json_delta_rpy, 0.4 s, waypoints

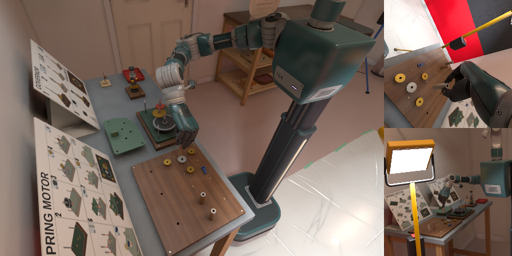R 486 33 139, 29 15 -94, -46 89 0, 3, tips 16 34 124, 17 58 125, 7 45 63, -10 43 56, -22 42 51. Base. Camera 658 471 671, -30 -65 -70, -93 36 7

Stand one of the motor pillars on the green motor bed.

{"arm": {"position": {"x": 23.9, "y": -143.5, "z": 31.2}, "rotation": {"roll": -0.7, "pitch": 0.3, "yaw": -9.9}, "grip": 0.00, "thumb": {"thumb_x": 2.6, "thumb_y": 16.2, "thumb_z": -5.2}, "index": {"index_x": 1.8, "index_y": -15.3, "index_z": -6.0}, "middle": {"middle_x": 0.0, "middle_y": 0.0, "middle_z": -0.1}, "ring": {"ring_x": -0.1, "ring_y": 0.3, "ring_z": -0.2}, "little": {"little_x": 0.4, "little_y": 0.0, "little_z": -0.1}}, "base": {"forward": -0.1, "left": 0.0, "turn_left": 0.0}}
